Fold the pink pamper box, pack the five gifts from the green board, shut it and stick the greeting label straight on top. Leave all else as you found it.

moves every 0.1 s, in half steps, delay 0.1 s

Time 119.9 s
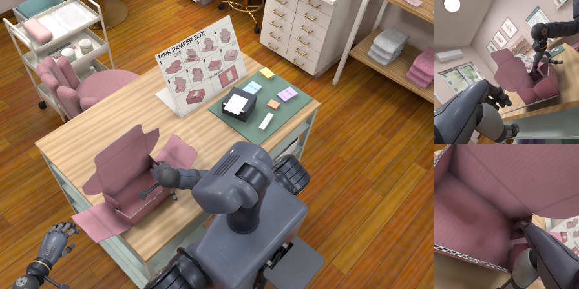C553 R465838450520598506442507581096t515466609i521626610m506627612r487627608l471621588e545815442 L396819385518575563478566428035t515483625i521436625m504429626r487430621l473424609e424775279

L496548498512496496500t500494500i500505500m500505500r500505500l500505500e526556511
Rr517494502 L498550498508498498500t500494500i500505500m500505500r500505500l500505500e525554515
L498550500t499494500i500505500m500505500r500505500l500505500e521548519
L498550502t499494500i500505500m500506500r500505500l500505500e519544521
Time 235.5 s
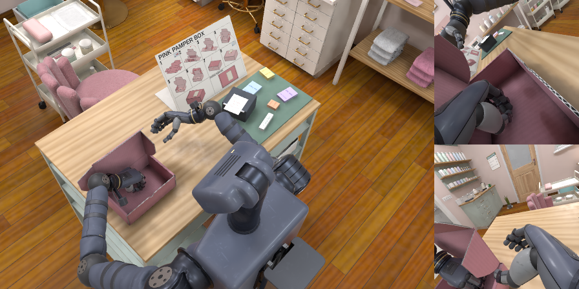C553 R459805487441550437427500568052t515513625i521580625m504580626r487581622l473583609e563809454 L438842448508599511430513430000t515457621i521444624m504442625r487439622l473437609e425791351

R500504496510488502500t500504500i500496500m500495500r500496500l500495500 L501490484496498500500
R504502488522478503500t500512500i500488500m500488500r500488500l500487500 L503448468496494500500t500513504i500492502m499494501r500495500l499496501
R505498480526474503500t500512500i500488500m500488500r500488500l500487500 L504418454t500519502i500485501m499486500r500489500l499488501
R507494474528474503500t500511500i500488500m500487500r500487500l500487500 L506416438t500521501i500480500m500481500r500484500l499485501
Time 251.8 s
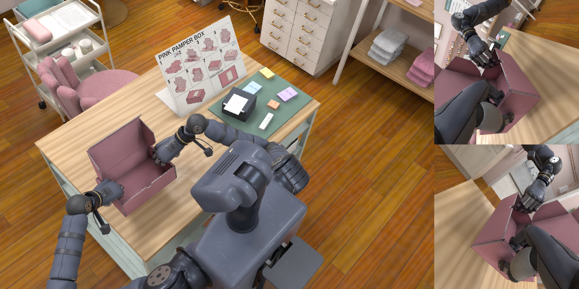C553 R466810458470594518429491430004t515532623i520551625m504552625r488553622l471554610e566799466 L426809419482594530429509431005t516461624i522443627m504440623r488441622l472442609e412778310

R529464471500494500500 L535464461500492500500
R521476479500496500500 L523478471500496500500
R512488492 L511490486
Re502504494 Lt502481493i498518493m500502500r500507497
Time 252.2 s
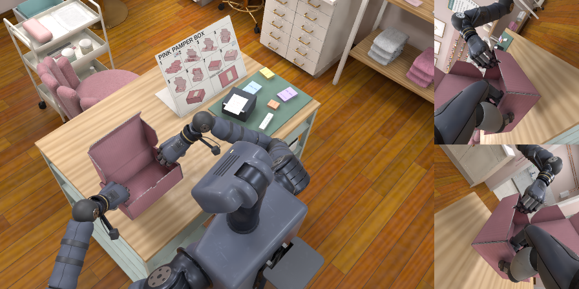C553 R471803453469594518432492427004t514532623i520551625m504552625r488553622l471553610e568798467 L432803412481593530431509428005t516461624i522443627m504440623r488441622l472442609e412775305

L498500498500498500500
hold
R502500500
hold
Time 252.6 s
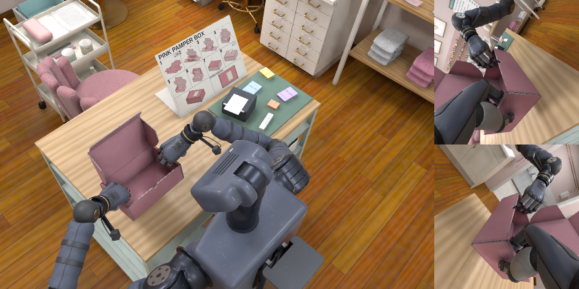C553 R471803453469594517432491427004t514532623i520551625m504552625r488553622l471553610e568798466 L432803411481593530432509427005t516461624i523443627m504440624r487441622l472443609e412775305

Rt503520493l501498499 B500500504
B500500510
B500500518
B500500526
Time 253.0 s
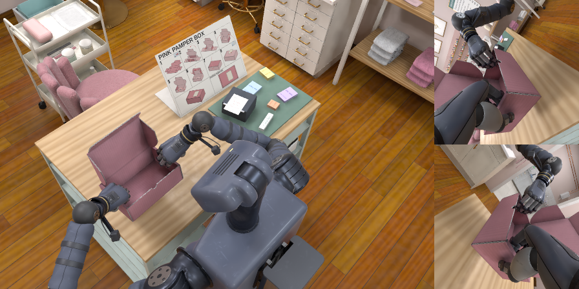C553 R470803452469594517433491426004t515532623i520551625m504552625r488553622l471553609e566798466 L432803410480594529433509426005t516461624i523443627m504440624r487441622l472443609e413775303

B500500534
R500500500 L498500496 B500500540
B500500546
B500500552
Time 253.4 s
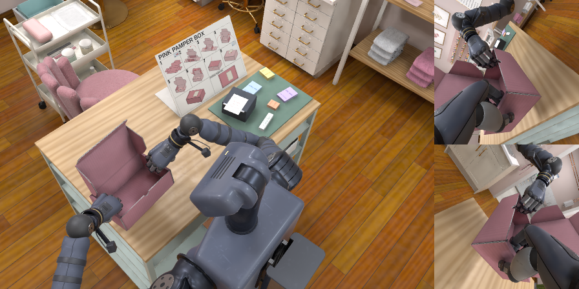C553 R460803445468594514441491420004t515532623i520551625m504552625r488553622l471553609e555798469 L427803399477594527440509420005t516461624i523443627m504440624r487441622l472443609e418775291

L498500496 B500500558
R500498500 L498500494 B500500563
B500500567
B500500571
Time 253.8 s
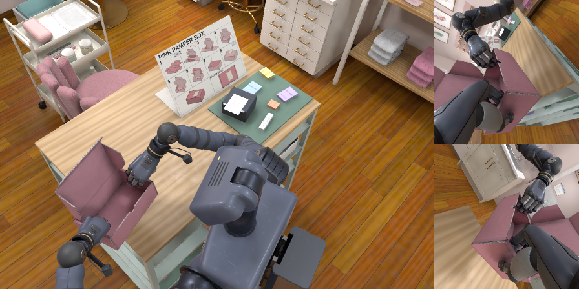C553 R445803430466594508456491411004t515532623i520551625m504552625r488553622l471553609e534798470 L420803379473594523455509411005t516461624i523443627m504440624r487441622l472443609e431775271

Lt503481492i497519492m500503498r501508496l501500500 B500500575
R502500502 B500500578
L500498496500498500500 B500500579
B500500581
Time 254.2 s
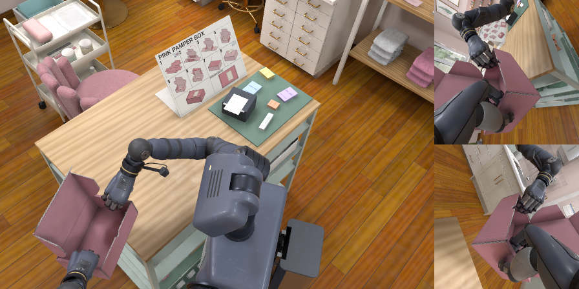C553 R428803403465594499481491402004t515532623i520551625m504552625r488553622l471553609e500798464 L417803348468594515480509402005t516461624i521443627m504441623r487441622l472442609e459775244

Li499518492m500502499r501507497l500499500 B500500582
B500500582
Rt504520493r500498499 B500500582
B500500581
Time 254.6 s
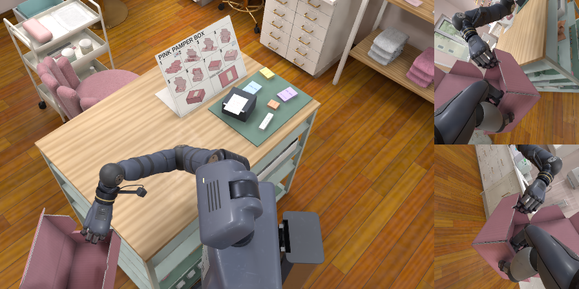C553 R420803378466594491503491400004t515532623i520551625m504552625r488553622l471553609e480798455 L421802321466594508502509400005t516461624i523443626m504441623r488441622l472441609e481775231

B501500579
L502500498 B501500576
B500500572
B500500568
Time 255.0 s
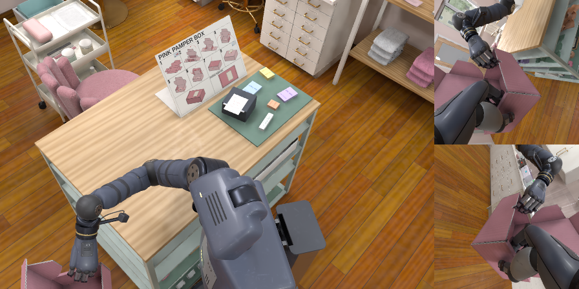C553 R417803345470594482529492405004t515532623i520551625m504552625r487553622l471553609e452798433 L434802291465594498529509405005t516461624i524443626m504441623r488441622l472441609e519775220

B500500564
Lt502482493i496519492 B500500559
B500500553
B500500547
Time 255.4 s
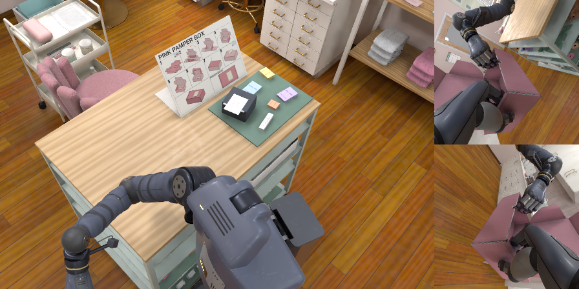C553 R420803325473594477545492411004t515532623i520551625m504552625r487553622l471553609e441798420 L446802274465594492545509411005t516461624i523443626m504441623r488441622l472441609e539775218

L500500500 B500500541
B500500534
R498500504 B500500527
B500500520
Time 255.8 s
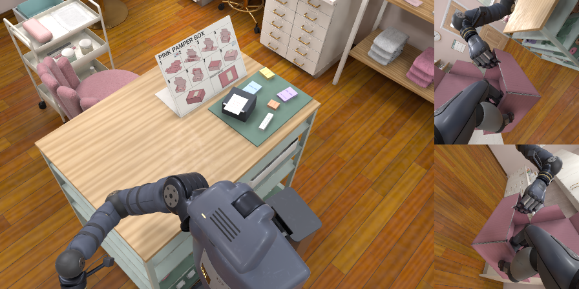C553 R425803310476594474556492418004t515532623i520551625m504552625r487553622l472552609e433798407 L457802263467594488556509418005t515461624i521443626m504441623r488441622l472441609e556775220

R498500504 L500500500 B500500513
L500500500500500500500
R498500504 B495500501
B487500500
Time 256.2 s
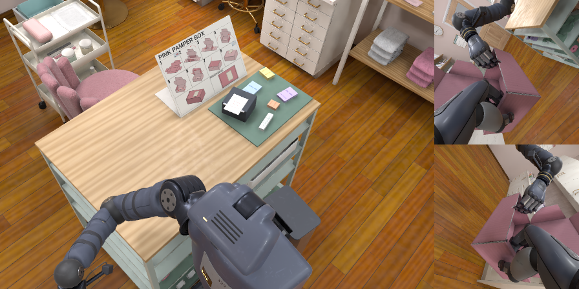C553 R427803305477594473560492420004t515532623i520551625m504552625r487553622l472552609e431798403 L460803260467594486559509420005t515461624i521443626m504441623r488441622l472441609e561775221

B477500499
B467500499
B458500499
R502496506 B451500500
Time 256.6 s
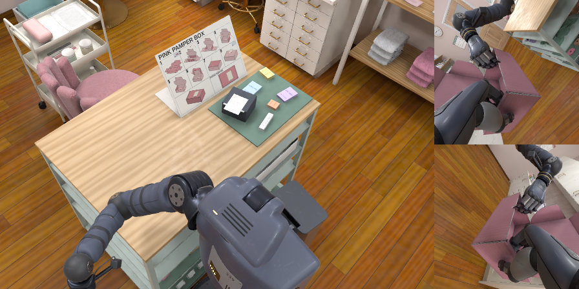C553 R434803311478594473560491420004t515532623i520551625m504552625r487553622l472552609e438798408 L468803265468594487559509420005t515461624i521443626m504441623r488441622l472441609e569775226

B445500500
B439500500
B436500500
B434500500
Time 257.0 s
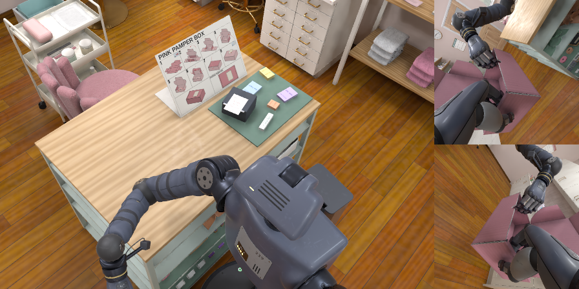C553 R456803328478594473560491420004t515532623i520551625m504552625r487553622l472552609e464798427 L490803282468594487559509420005t515461624i521443626m504441623r488441622l472441609e594775245

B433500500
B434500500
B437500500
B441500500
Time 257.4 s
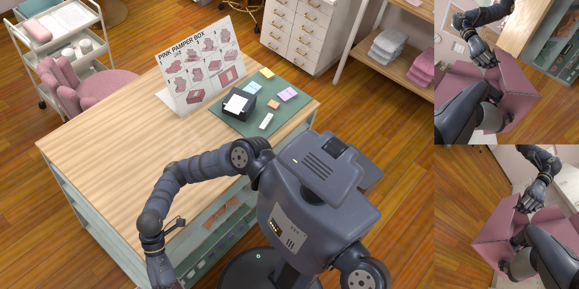C553 R477802343478594473560491420004t515532623i520551625m504552625r487553622l472552609e481798440 L511802298467594486559509420005t515461624i521443626m504441623r488441622l472441609e612775258

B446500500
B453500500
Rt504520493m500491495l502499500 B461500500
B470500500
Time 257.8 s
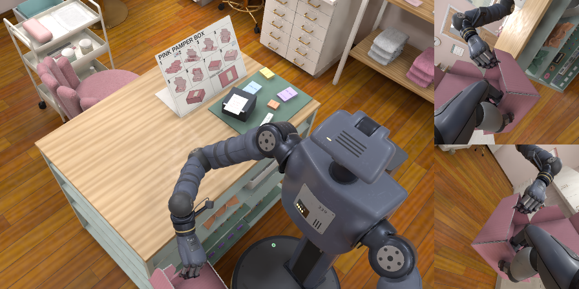C553 R497802358477594473560491420004t515532623i520551625m504552625r487553622l472552609e501798455 L531802312467593486559509420005t515461624i521443626m504441623r488441622l472441609e631775273

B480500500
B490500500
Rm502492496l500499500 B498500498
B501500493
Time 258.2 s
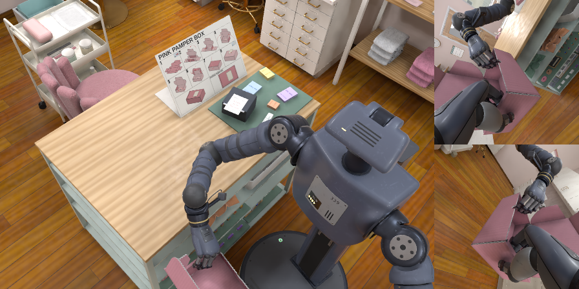C553 R505802364477594473560491420004t515532623i520551625m503552625r487553622l472553610e508798461 L539802318467593486559509420005t515461624i521443626m504441623r488441622l472441609e639775279

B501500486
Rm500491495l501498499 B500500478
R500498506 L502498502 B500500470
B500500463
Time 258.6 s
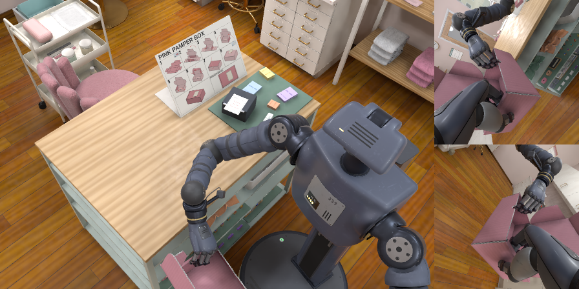C553 R502803369476594474556492417004t515532623i520551625m503552625r487553622l472553610e512798467 L533803322467594488555509417005t515461624i521443626m504441623r488441622l472441609e630775277

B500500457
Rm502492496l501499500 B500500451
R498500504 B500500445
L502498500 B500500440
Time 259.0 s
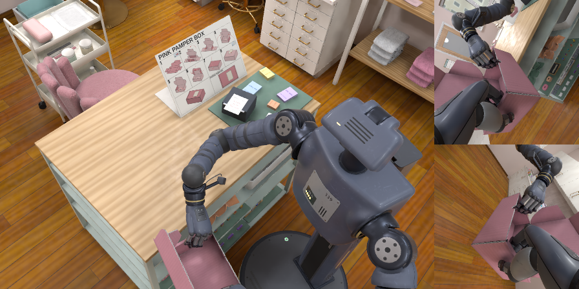C553 R498803383473594477546492411004t515532623i519551625m503552625r487553622l472553610e518798478 L523803332466594492545509411005t515461624i521443626m504441623r488441622l472441609e616775276

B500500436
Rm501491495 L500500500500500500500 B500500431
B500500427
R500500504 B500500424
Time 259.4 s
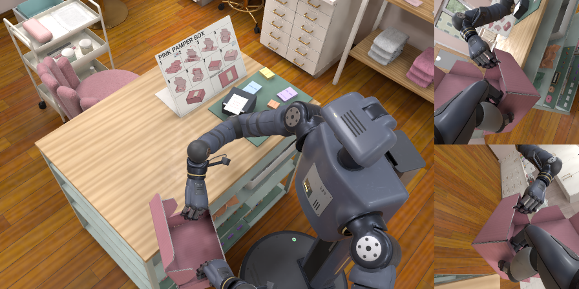C553 R495803407469594483527491404004t515532623i519551625m504552625r487553622l472553610e534798496 L510803352465594499526509404005t515461624i521443626m504441623r488441622l472441609e589775279

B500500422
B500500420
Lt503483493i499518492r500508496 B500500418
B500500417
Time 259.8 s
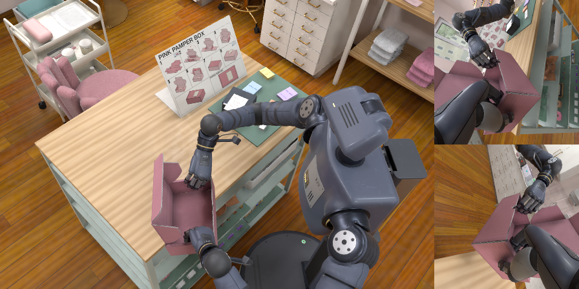C553 R498803439466594492500491400004t515532623i519551625m504552625r487553622l472553610e563798516 L498803382466594509499509400005t515461624i521443626m504441623r488441622l472441609e551775292

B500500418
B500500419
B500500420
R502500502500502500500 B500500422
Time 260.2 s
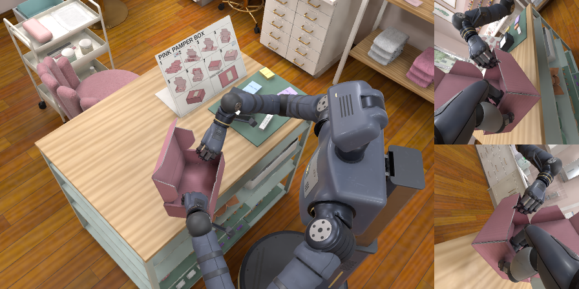C553 R507803464465594499478491403004t515532623i519551625m504552625r487553622l472553610e584798524 L495803409469594516477509403005t515462624i522443626m504441623r487442621l472441609e530775307

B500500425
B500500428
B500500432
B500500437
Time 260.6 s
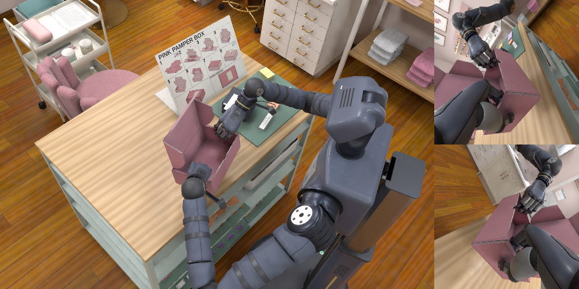C553 R525803490466594509454491412004t515532623i519551625m504552625r487553622l472553610e618798528 L498803440474594524453509412005t515462624i522443626m504441623r487442621l472441609e504775335

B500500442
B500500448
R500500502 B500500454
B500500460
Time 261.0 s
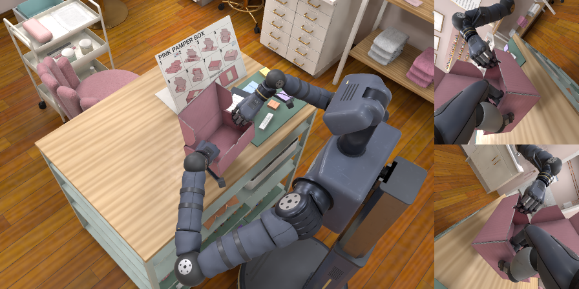C553 R539803503468594514441491420004t515532623i519551625m504552625r487553622l472553610e633798526 L505803458478594527440509421005t515462624i522443626m504441623r487442621l472441609e495775350

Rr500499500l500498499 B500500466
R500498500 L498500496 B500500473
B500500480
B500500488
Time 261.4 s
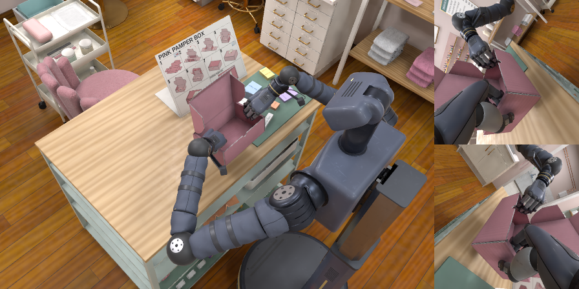C553 R549803511469594517432491427004t515532623i519551625m504552625r487553622l471552610e646798524 L510803469481594530432509428005t515462624i522443626m504441623r487442621l472441609e490775363

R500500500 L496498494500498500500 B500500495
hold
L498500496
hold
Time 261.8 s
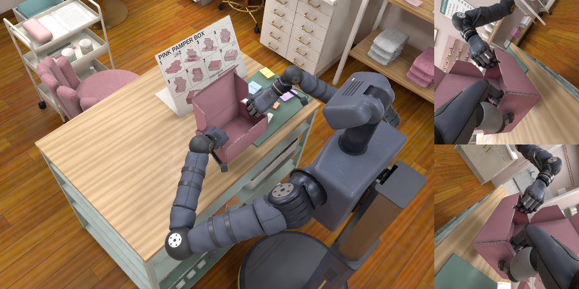C553 R551803512470594518431491429004t515532623i519551625m504552625r487553622l471552609e648798523 L511802471482594530430509429005t515462624i522443626m504441623r487441621l472441609e489775366

hold
R470510487500496500500 L475510479500494500500
R439522474500492500500 L450524458500490500500
R429532469500490500500 L442534450500490500500
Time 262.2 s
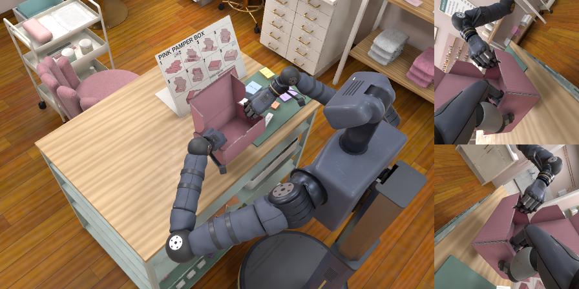C553 R545805509469594517433491426004t515532623i519551625m504552625r487553622l471552609e641800522 L507805467480594529433509426005t515462624i522443626m504441623r487442621l472441609e490773359

R435540470500492500500 L446542454500490500500
R453556480500494502500 L461556467500492500500
R472570489500496502500 L475570479500494502500
R488580496r500498499l501499500 L488580490
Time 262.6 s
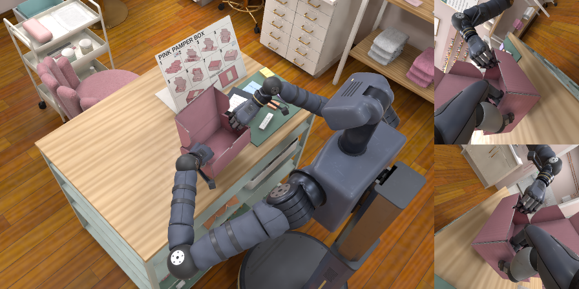C553 R534815504469594515438492422004t515532623i519551625m504552625r487553622l471552609e634802519 L498815460479594528437509423005t515462624i522443626m504441623r487442621l472441609e492772352

R498580500 L496580494
R500564500 L498564496
R502546502 L498546498
R502532502 L500530498
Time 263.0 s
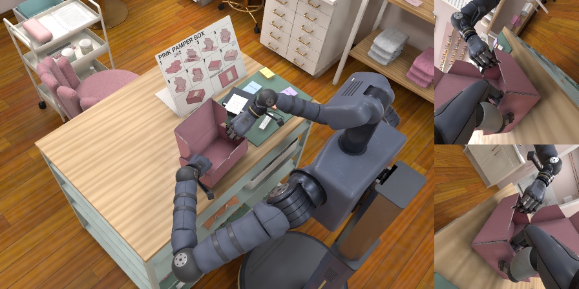C553 R533831503468594515438491422004t515532624i519551625m504551625r487553622l472553610e637807514 L497831459478594528437509423005t515462624i522444626m504441623r487442620l472441609e495778351

R502524504 L500524498
R502516504 L496516500i498518493r501505497l500501500
L496512498
R500512504
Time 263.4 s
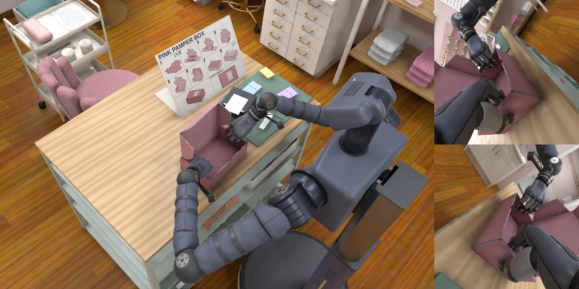C553 R533833503467593515438491422004t515532624i519551625m504551625r487553622l472553610e637807513 L498833459478593529437509423005t515462624i522444626m504441622r487442620l472441609e495779351

Lt503482494i497518492r501504498
hold
L496512500
R498502502500500500500 L496502502500500500500i501516494r501503499l501502500
hold
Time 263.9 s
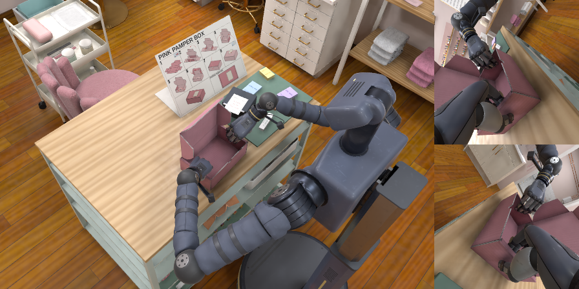C553 R533833503467593516438491422004t515532624i519551625m504551625r487553622l472553610e637808513 L498833459478593528437509423005t514462624i518444626m504441622r488442619l472441609e495779351

hold
hold
Lt505482493i500517493r500503499l501503499
R500500500500500500500 L500500500500500500500
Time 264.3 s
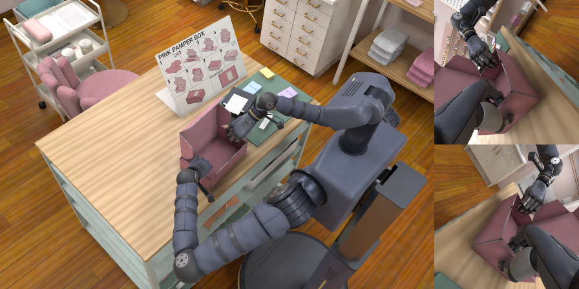C553 R533833503467593516439491422004t515532624i519551625m504551625r487553622l472553610e637808513 L497833459477593529437508423005t515462624i520444626m504441623r488442620l472441610e495779351

Rt503520493m501492496l499498499
Li498518492l500502499
hold
R500500500500500500500 L500500500500500500500
hold
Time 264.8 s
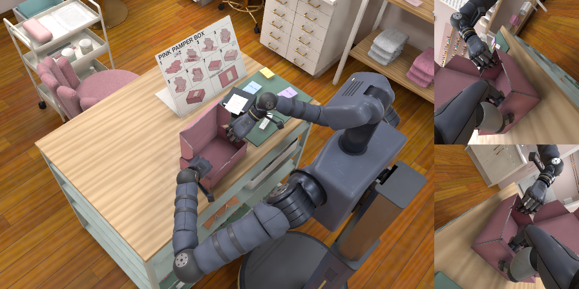C553 R533833503467593516439492421004t515532624i519551625m504551625r487553621l471553610e637807513 L497832459477593528436508423005t515462624i521444626m504441623r488442620l472441609e495778351

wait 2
Rt503517494i501490496m500493497 Lt503484494i499515494r500502499l500501500
Rt501507498i500496499m500497499r500499500l500499500 Lt501493498i500506498m500501500r500501500
Rt500499500i499500500m500501500r500501500l500501500 Lt500501500i500499500m500499500r500499500l500499500
Rt500498500i499502500m500502500r500502500l500502500 Lt500502500i500498500m500498500r500498500l500498500
Rt500498500i499503500m500503500r500504500l499503500 Lt500503500i500497500m500496500r500497500l500497500
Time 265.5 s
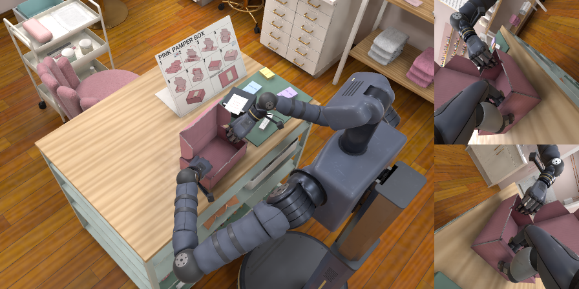C553 R533832503467593516439492421007t515530624i520552625m504552625r487553622l471553610e637807513 L497832459477593529436508423008t515464624i521442627m504441623r488441620l472440609e495778351

Rt500497500i500504500m500504500r500505500l500505500 Lt501504500i500497500m500496500r500496500l500496500
Rt500491500i500515500m500514500r500514500l500516500 Lt500511500i500487499m500488501r500489501l500489500
Rt500489500i501518500m500514500r501512500l501519500 Lt500513500i500486499m500487502r500487501l499487500
Rt500494501m500514501r501510500l501514500 Lt500510500i500490499m500491502r500492501l500490500
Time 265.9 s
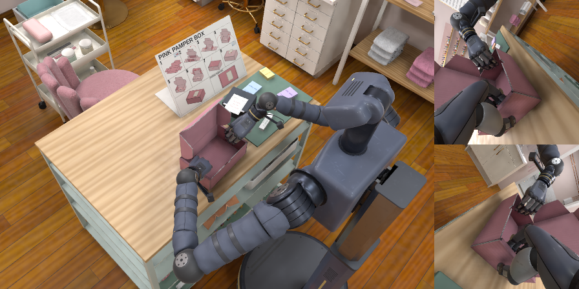C553 R533833503467593516439492421023t515524624i520561625m504562625r487563622l471564610e637807513 L497832459477593529437508423024t515472624i521434626m504432623r488433620l472432609e495778351

Rt500499501i501507500r500507500l501507499 Lm500498501
Rm500504500r500505500
hold
hold
